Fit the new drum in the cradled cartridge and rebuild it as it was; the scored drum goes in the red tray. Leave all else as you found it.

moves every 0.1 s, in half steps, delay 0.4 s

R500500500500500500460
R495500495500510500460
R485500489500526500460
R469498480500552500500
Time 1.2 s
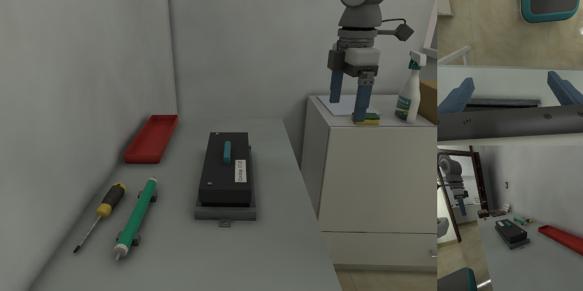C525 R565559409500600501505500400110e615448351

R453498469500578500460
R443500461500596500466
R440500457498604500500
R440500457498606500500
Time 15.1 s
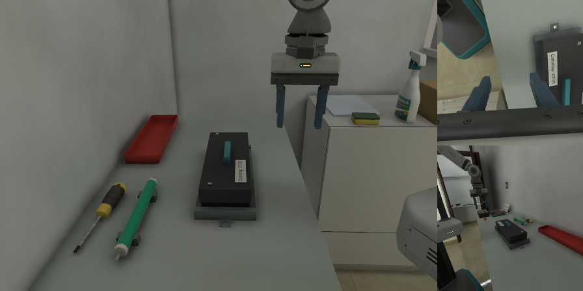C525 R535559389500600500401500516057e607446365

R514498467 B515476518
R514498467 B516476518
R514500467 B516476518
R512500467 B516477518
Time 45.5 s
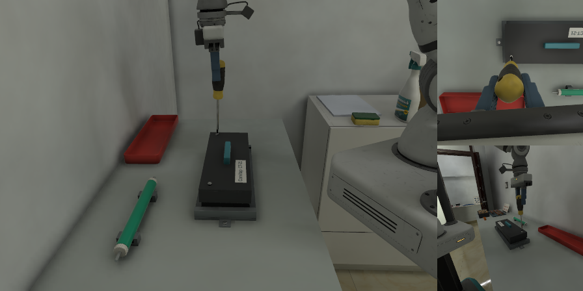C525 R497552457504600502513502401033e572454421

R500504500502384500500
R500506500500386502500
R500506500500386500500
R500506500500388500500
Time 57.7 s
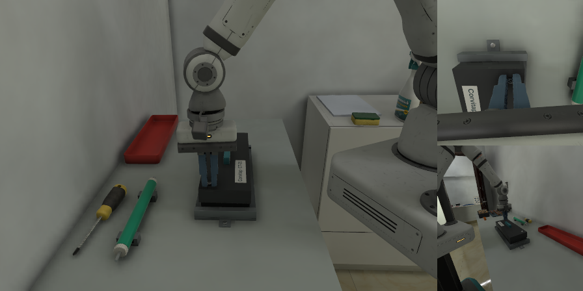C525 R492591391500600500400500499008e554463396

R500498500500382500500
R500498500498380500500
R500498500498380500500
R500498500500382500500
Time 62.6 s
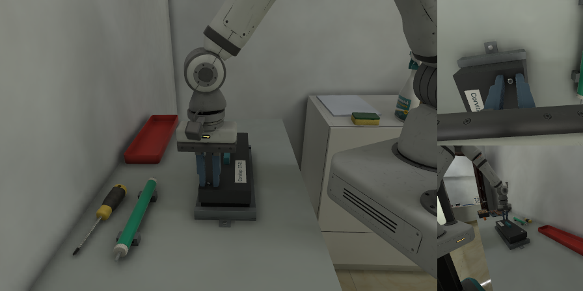C525 R492591391500600500402500522017e554463396

R500500500500552500500
hold
hold
R500500500500492500500
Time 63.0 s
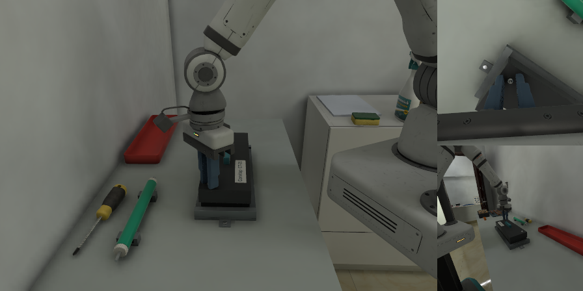C525 R492591390500600500449500586017e554463396

R500500500500452500500
R500500500500410500500
R500500500500386500500
R500500500500382500500
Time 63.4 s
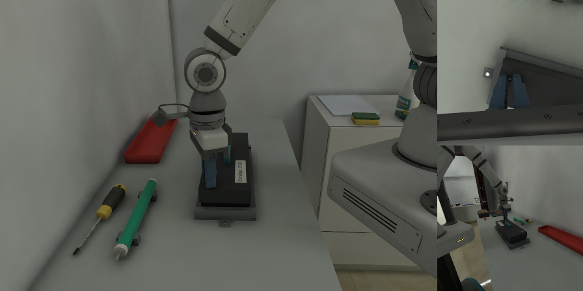C525 R492591390500600500470500595008e554463396

R500500500500382500500
R500498500500382500500
R500498500498382500500
R500498500498380500500
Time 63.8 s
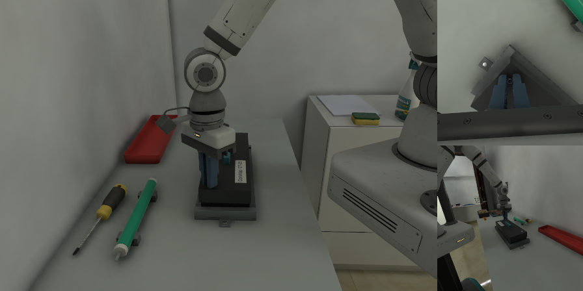C525 R492591391500600500425500567008e554463396

R500498500500380500500
R500498500500382502500
R500498500500382500500
R500498500500382500500
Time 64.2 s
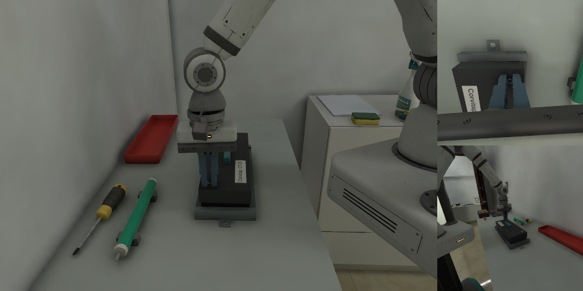C525 R492591391500600500401500488008e554463396

R500498500500382500500
R500498500498382500500
R500498500498380500500
R500498500500380500500
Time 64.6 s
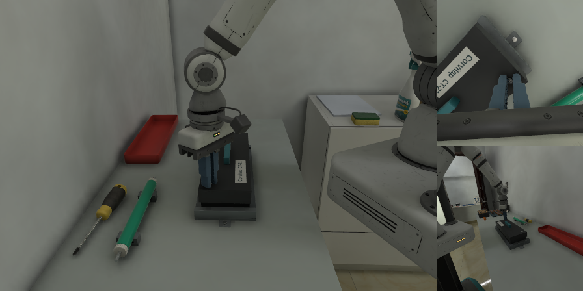C525 R492591390500600500444500417008e554463396

R500498500500382502500
R500498500500382502500
R500498500500382500500
R500498500500380500500
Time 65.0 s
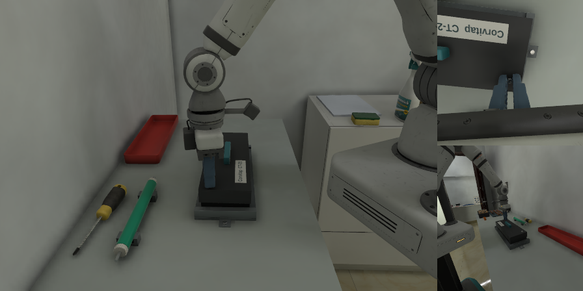C525 R492591390500600500525500403008e554463396

R500498500498380500500
R500498500498382500500
R500498500500382500500
R500498500500382502500
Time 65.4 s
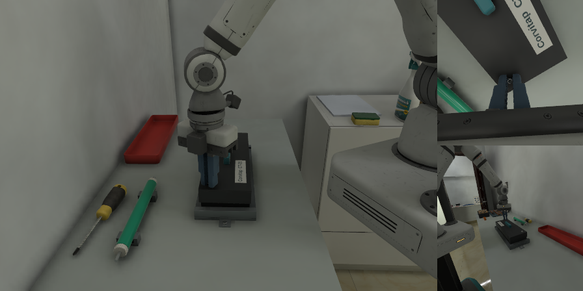C525 R492591390500600500589500455008e554463396

R500498500498382502500
R500498500498384500500
R500498500500394500500
R500498500500414500510
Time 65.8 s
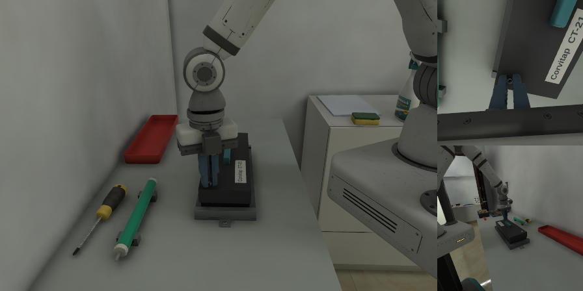C525 R492591390501600500596500528008e554463396

R500498500500448502509
hold
hold
hold
